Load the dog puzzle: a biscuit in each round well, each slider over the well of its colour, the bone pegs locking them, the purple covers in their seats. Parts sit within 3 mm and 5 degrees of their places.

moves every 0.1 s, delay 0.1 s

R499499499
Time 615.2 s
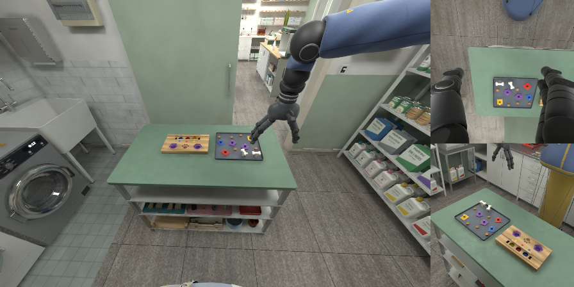C542 R561603372500600500400500506152t500408677i515590678m485590678e646485312

B503502500
B511507501
B523515502
B533521503
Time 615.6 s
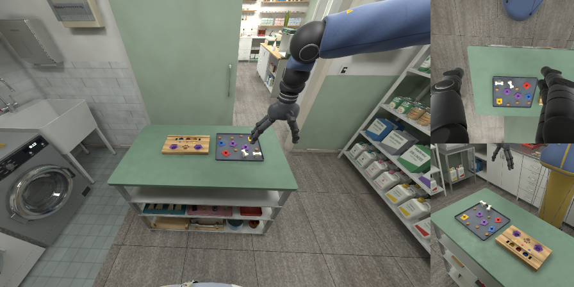C542 R561603373500600500400500506152t500408677i515590678m485590678e644485315

B540526504
B543528504
B543528504
B538525504
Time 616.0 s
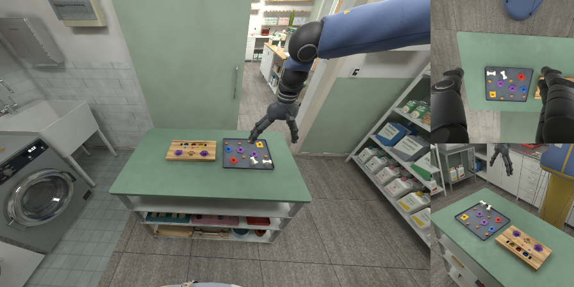C542 R561603372500600499400500506152t500408677i515590678m485590678e646485312

B531521503
B522514502
B511507501
hold
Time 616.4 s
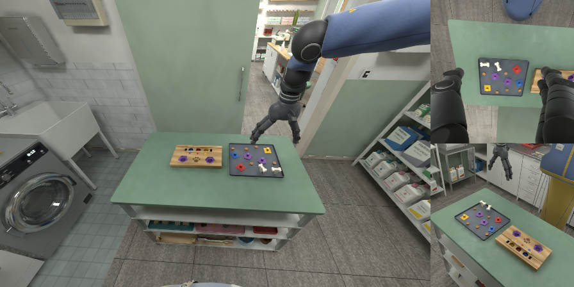C542 R562603371500600499400500506152t500408677i515590678m485590678e647485310

hold
hold
hold
hold
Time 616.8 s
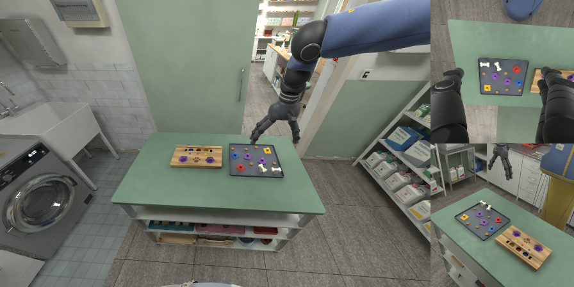C542 R561603372500600500400500506152t500408677i515590678m485590678e645485313

hold
hold
hold
hold
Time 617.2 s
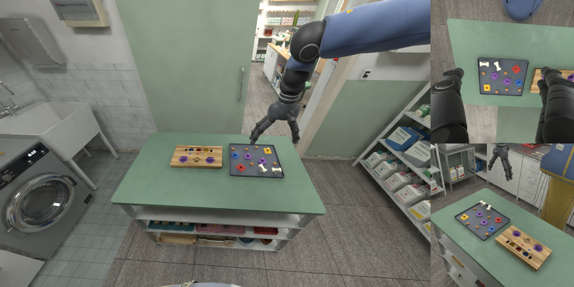C542 R562603372500600500400500506152t500408677i515590678m485590678e646485312

hold
R498500499
R498504499e502507500
R499509499e502513500
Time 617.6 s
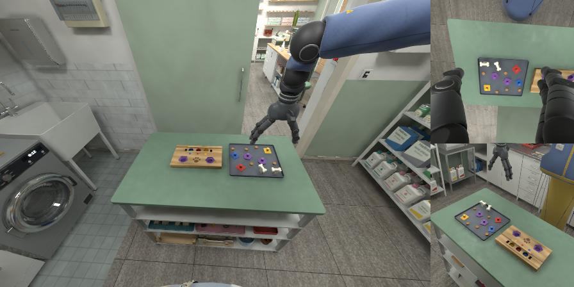C542 R561603372500600500400500506152t500408677i515590678m485590678e646485312

R499515499e502520500
R499520499e502524500
R499526499e502527501
R499525499e502527501
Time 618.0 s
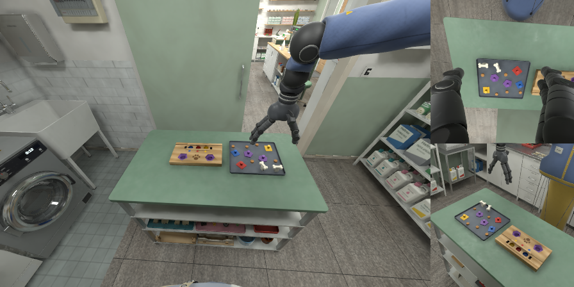C542 R562604372500600499400500506152t500408677i515590678m485590678e646486313

R499523499e502526501
R498521499e502525500
R498521498e502525500
R499521498e502525500
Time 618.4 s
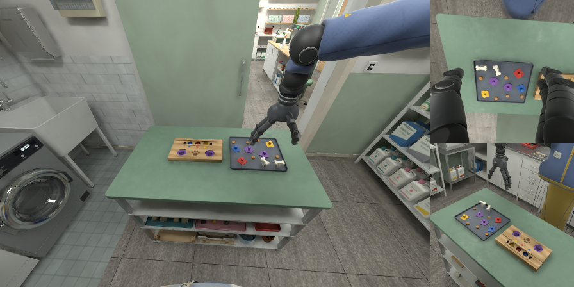C542 R561605372500600500400500506152t500408677i515590678m485590678e646486313

R499519499e502523500
R499519499e502523500
R498518499e502523500
R499519499e502523500
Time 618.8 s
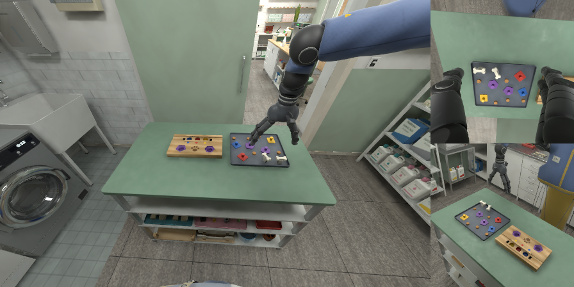C542 R562605372500600500400500506152t500408677i515590678m485590678e646486313

R499519499e501522500
R499518499e501522500
R499518499e502523500
R499518499e502522500
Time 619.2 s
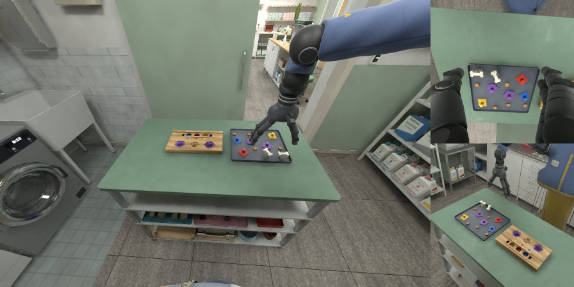C542 R562605372500600500400500506152t500408677i515590678m485590678e646486313

R499518499e501522500
R498517499e501522499
R498514499e501521497
R499508499e501515498
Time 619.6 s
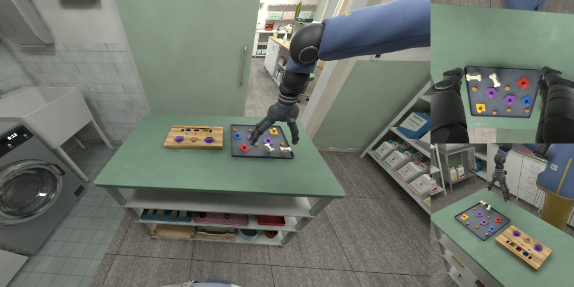C542 R562604372500600500400500506152t500408677i515590678m485590678e646485312

R499502499
hold
hold
hold
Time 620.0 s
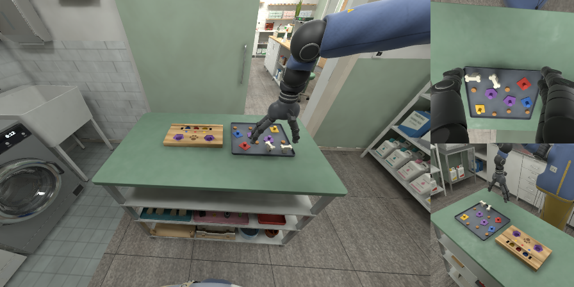C542 R562603372500600500400500506152t500408677i515590678m485590678e646485312

hold
Rt500495496i500501498m500501498
Rt500500499i500491502m500491502
R499499499t500522508i500482506m500482506
Rt500522508i500482505m500482505
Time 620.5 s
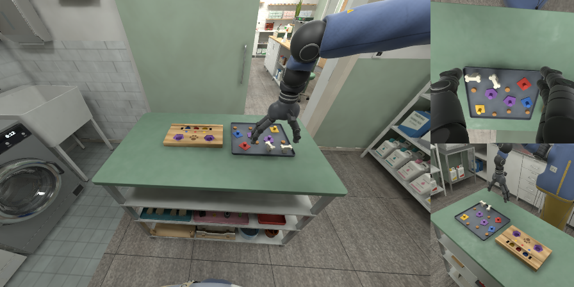C542 R562603372500600500400500506148t500411677i515582680m485582680e646485312

Rt500522507i500482504m500482504
Rt500523505i500482503m500482503
Rt500522504i500482502m500482502
Rt500517502i500482501m500482501
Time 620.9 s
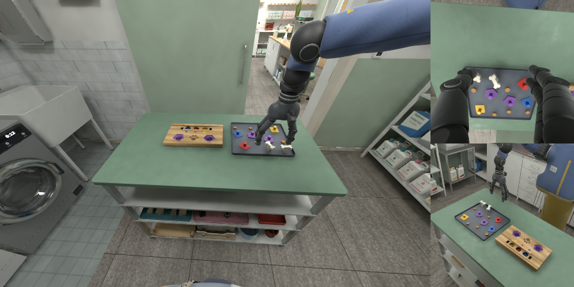C542 R562603372500600500400500506095t500442686i515560685m485560685e646485312

Rt500510500i500482500m500482500
Rt500507499i500482499m500482499
Rt500507499i500482499m500482499
Rt500509498i500485498m500485498
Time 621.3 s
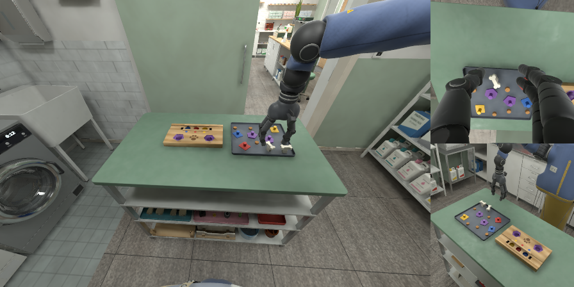C542 R562603372500600500400500506061t500454686i515538684m485538684e646485312

Rt500509498i500489498m500489498
Rt500509497i500493497m500493497
R498498499t500509497i500495497m500495497
R498498498t500509496i500495497m500495497
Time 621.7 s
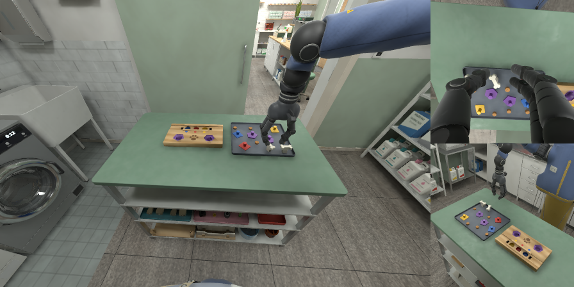C542 R562603372500600500400500506037t500466683i515526681m485526681e646485312

R498498498t500509496i500495497m500495497
Rt500509496
Rt500506497
hold
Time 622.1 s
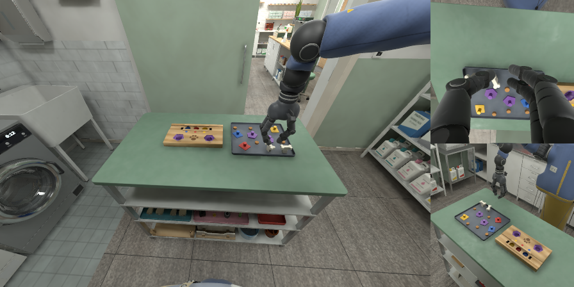C542 R561603372500600500400500506022t500476678i515521678m485521678e646485312

R498502503t500500499i500502500m500502500
R498507511
R496510524
R495511539t500499500e483507523
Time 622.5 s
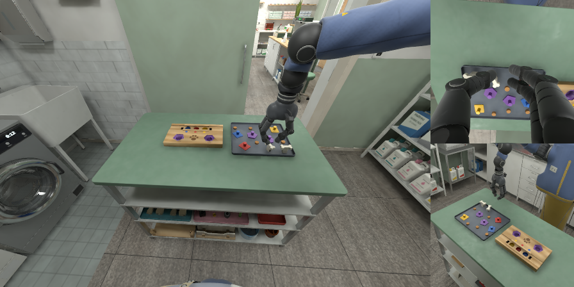C542 R561605377500600499400500506023t500477677i515523678m485523678e644487316

R493510551e476506527
R493508555e473507529
R494507556501499500500e473509529
R494507556e472510529
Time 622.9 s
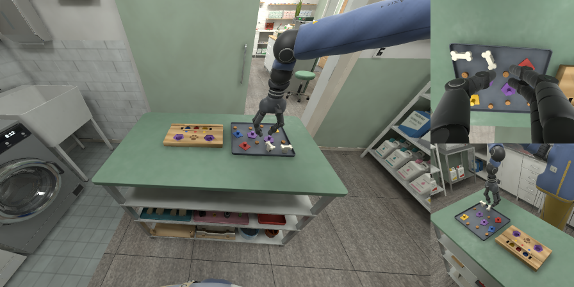C542 R559610399500600498400500505024t500476677i515523678m485523678e633489327

R493507557e469512529
R493508556e467513529
R493507556e465513529
R494508554e465514528
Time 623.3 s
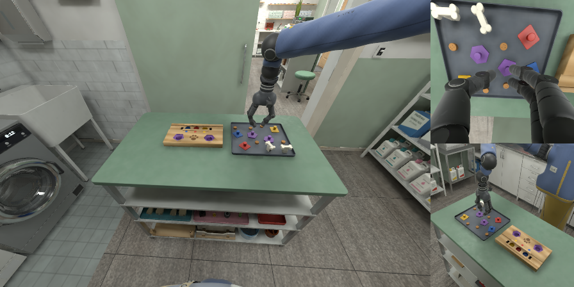C542 R556613423500600498400500505024t500476677i515523678m485523678e618493339

R494508546
R496508532
R498506517
R499501506
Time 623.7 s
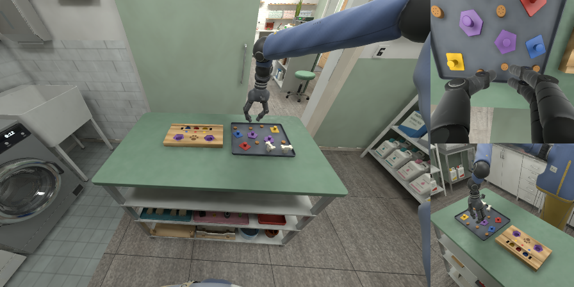C542 R555617437500600498400500505024t500476677i515523678m485523678e608498346

R499499500502499500500
hold
hold
hold
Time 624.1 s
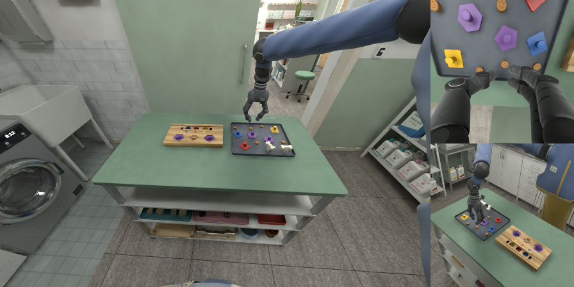C542 R555618438500600500400500504024t500476677i515523678m485523678e609498347

hold
R496510501
R494522502
R495532501
R498531500e503531511
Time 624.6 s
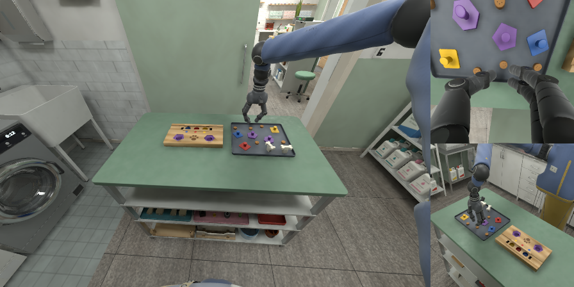C542 R554624439500600500400500504024t500476677i515523678m485523678e608503349

R499524499e505529509
R499514499
R499504499
hold
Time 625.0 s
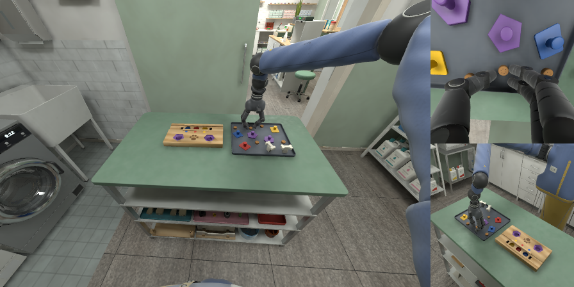C542 R554632439500600500400500504024t500476677i515523678m485523678e610509351

hold
hold
hold
R499501499t500505500i500495500m500495500
R498500499
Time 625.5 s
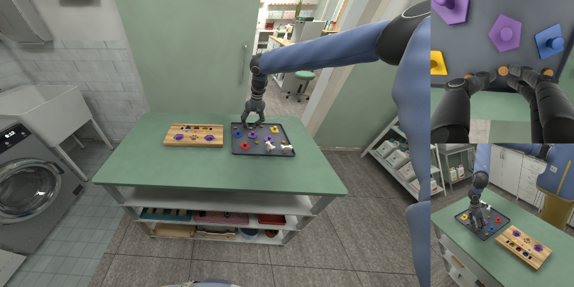C542 R554632439500600500400500504024t500476677i515523678m485523678e610509351

R498500499t500505500i500495500m500495500
Rt500505500i500495500m500494500
Rt500505500i500495500m500495500
Rt500500499i500499500m500494500
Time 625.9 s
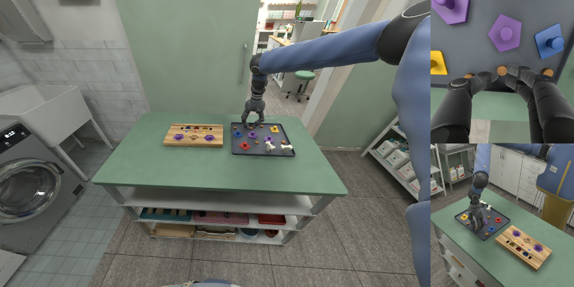C542 R554632439500600500400500504013t500481677i515518679m485516678e610509351

R499500499t500499500m500494500
Rm500494500
Rt500501500i500499500m500499500
Rt500503499i500496499m500499499
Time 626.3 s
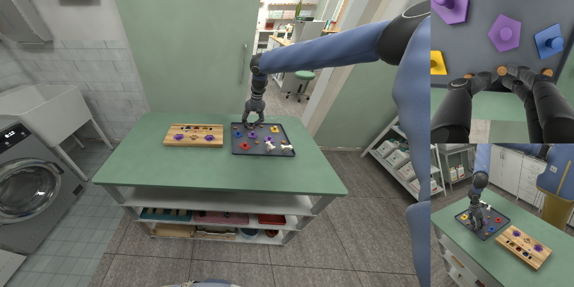C542 R554632439500600500400500504010t500481677i515517678m485509678e610509351

Rt500505498i500495498m500498498
hold
Ri500494498
R499498499i500495499
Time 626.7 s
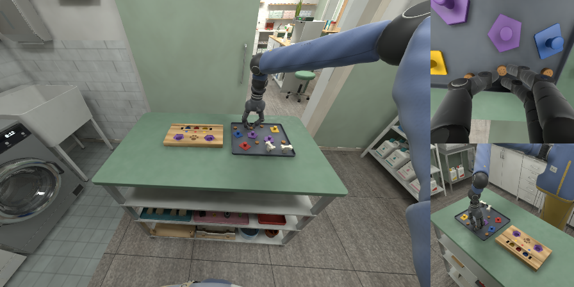C542 R554632439500600500400500504008t500482676i515517678m485508677e610509351

R499490499
R498479499500501500500
R497463498500503500500
R494454497500505499500
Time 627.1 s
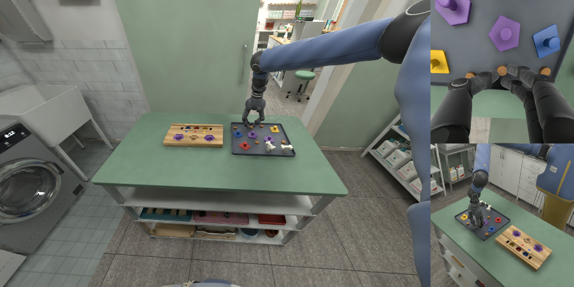C542 R553627439499600500400499505008t500482676i515517679m485508677e610506349

R481454496500506499500e485479498
R466463494500506500500e477483503
R453478492499507500500e472492508
R447492490499507500500i500494498e470501512
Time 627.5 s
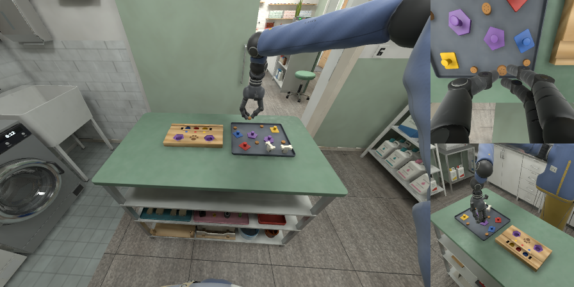C542 R544611437500600500401500514008t500482676i515517679m485508677e603498349

R444498490500507500500
R445499489500507500500
R444498489500507500500e464498510
R444499489500506500500e459493508
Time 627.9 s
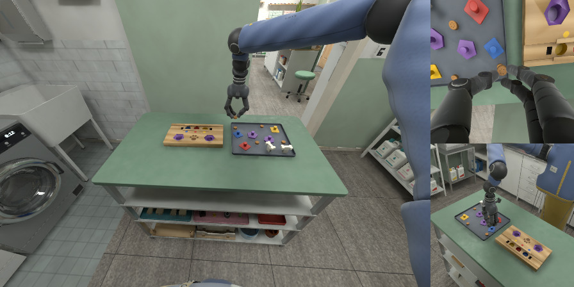C542 R522610433500600500403500524008t500482676i515517679m485508677e590498353

R444498489500506500500e460496507
R445499489500507500500e463504509
R445499490500507501500e462507510
R445499490500507501500e462508509
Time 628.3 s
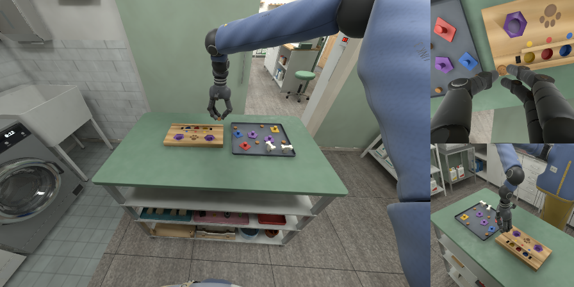C542 R499610430501600500406501533008t500482676i515517679m485508677e574497356

R447499490500507501500e462509508
R450499490500506501500e461502504
R460499492e464495500
R473499494500502500500e474496499
